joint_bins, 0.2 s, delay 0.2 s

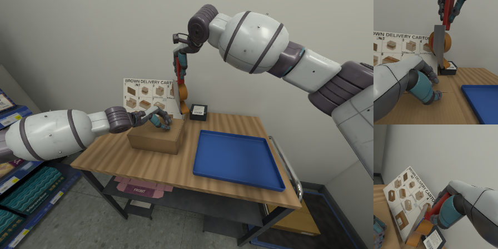R joints 122 31 -75 88 65 -68 37, 886 -11 349, 18 8 -98, 91 37 19, 17, tips 22 39 153, 30 75 154, 5 77 154. L joints 105 56 -89 114 45 -29 86, 757 68 128, 11 -65 -75, -98 7 -20, 24, tips 23 -37 153, 30 -82 155, 6 -81 154. Torso joints 431. Base. Camera 224 -6 537, 79 -4 -61, -6 -100 0

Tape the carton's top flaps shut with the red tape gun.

127 110 129 108 133 134 113 4 128 128 128 128 128 128 128 128 128 127 128 128 127 128 129 128 56 128 128 128 128 128 128 128 128 128 129 128 128 128
